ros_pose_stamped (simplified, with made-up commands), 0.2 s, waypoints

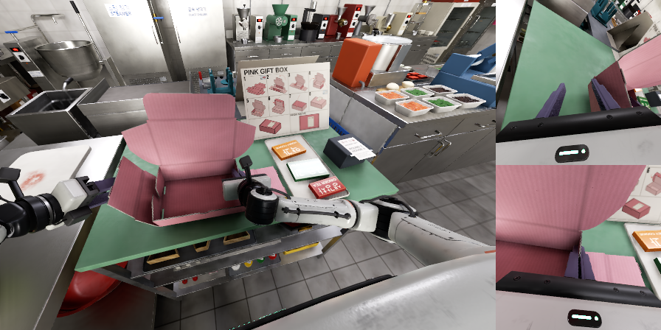R 535 -85 40, 86 5 -50, -1 -99 -10, 3. L 530 236 86, 68 -47 -56, -1 -77 64, 65. Base. Head -15 46. Camera 147 -22 478, 67 -19 -72, -27 -96 0
right_pose: {position: {x: 0.5354, y: -0.0845, z: 0.0397}, orientation: {x: -0.867, y: 0.029, z: -0.496, w: 0.043}}
right_gripper: {position: 0.0026}
left_pose: {position: {x: 0.5298, y: 0.2360, z: 0.0855}, orientation: {x: 0.875, y: 0.122, z: 0.345, w: 0.317}}
left_gripper: {position: 0.0655}
base: {forward: 0.0000, left: 0.0000, turn_left: 0.000}
head: {pan: -0.269, tilt: 0.799}

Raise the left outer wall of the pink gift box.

right_pose: {position: {x: 0.5356, y: -0.0831, z: 0.0307}, orientation: {x: -0.866, y: 0.011, z: -0.500, w: 0.011}}
right_gripper: {position: 0.0005}
left_pose: {position: {x: 0.5287, y: 0.2079, z: 0.0878}, orientation: {x: 0.855, y: 0.137, z: 0.376, w: 0.328}}
left_gripper: {position: 0.0660}
base: {forward: 0.0000, left: 0.0001, turn_left: 0.000}
